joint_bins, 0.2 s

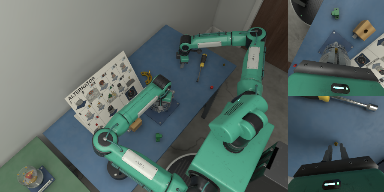R joints 106 75 -121 102 91 -74 -12, 523 -495 36, 0 0 -100, -62 79 0, 26. L joints 100 6 -92 104 -81 86 -151, 443 -99 165, 1 0 -100, 93 38 0, 9. Torso joints 584. Camera 146 429 1306, 30 -40 -87, -82 -58 -2

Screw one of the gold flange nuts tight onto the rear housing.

128 128 128 128 128 128 128 59 128 128 128 128 128 128 129 56 128
